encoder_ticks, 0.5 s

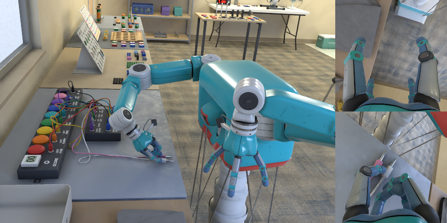R joints 85 23 -85 79 131 -80 -12, 327 11 804, -68 19 -71, 26 97 1, 24, tips 0 -23 122, -12 0 96, 0 14 123, 18 0 75. L joints 94 129 -68 131 -59 100 -94, 234 458 1025, 0 0 -100, -50 -87 0, 126, tips 0 73 123, 73 0 123, 0 -73 123, -73 0 123. Torso joints 342. Base. Camera 577 1105 1506, -22 -89 -41, -98 21 6
3017,2311,1076,2952,3541,1133,1915,24,0,-23,122,-12,0,96,0,14,123,18,0,75,3123,3517,1273,3542,1379,3183,982,126,0,73,123,73,0,123,0,-73,123,-73,0,123,342,0,0,2048

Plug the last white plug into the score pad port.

3013,2273,1077,2903,3536,1125,1905,21,0,-19,118,-18,0,84,0,14,123,17,0,80,3123,3517,1273,3542,1379,3183,983,126,0,73,123,73,0,123,0,-73,123,-73,0,123,342,0,0,2048
